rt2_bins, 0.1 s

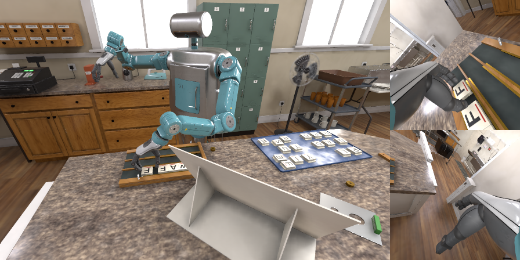R 421 -343 314, 0 0 -100, 100 0 0, 96, tips 15 -12 123, 21 106 124, 4 106 125. L 582 188 55, 0 0 -100, -76 65 0, 51, tips 15 -14 125, 21 -80 126, 4 -80 125. Base. Camera 908 709 542, -68 -56 -48, -63 77 -1

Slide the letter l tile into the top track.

0 128 128 128 128 128 128 0 128 128 128 128 128 128 128 128 128 114 141 129 128 127 133 118 128 128 128 128 128 128 128 128 128 128 128 128
